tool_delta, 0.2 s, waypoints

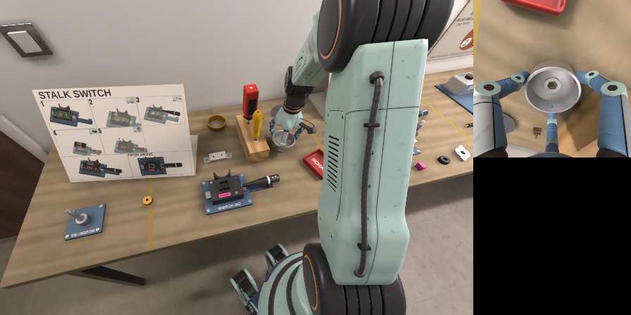R 178 588 511, 1 100 0, -97 0 -24, 79, tips 0 -47 146, 41 25 146, -40 23 146. Base. Head -33 54. Camera 1466, 0 81 59, 100 0 0

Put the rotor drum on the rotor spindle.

R511497474500500501485t500538488i455473478m545474478 B500500500 E501500
